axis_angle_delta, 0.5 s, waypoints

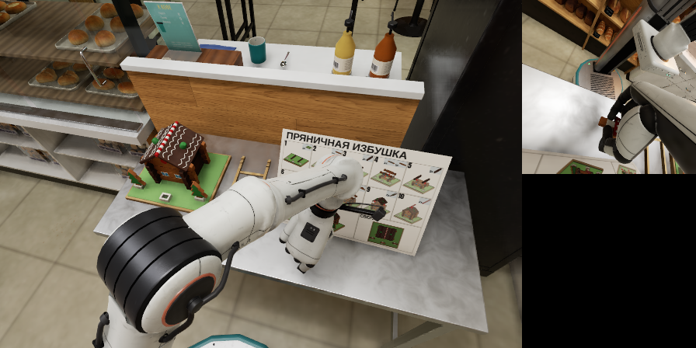R 417 -363 49, 29 -7 -95, -76 58 -28, 5, tips 25 47 154, 25 83 157, 9 64 89, -14 61 80, -31 59 72. Base. Camera 95 -279 837, 60 5 -80, -3 -100 -9

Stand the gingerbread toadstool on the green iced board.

position: 4.6 11.8 -0.2; rotation: 0.44 -0.52 -0.73 18.4; gripper: 0.0; thumb: 0.0 0.5 -0.1; index: 0.1 -0.5 -0.2; middle: 0.0 0.0 0.0; ring: 0.0 0.0 0.0; little: 0.1 0.0 0.1
base: 0.0 0.0 0.0
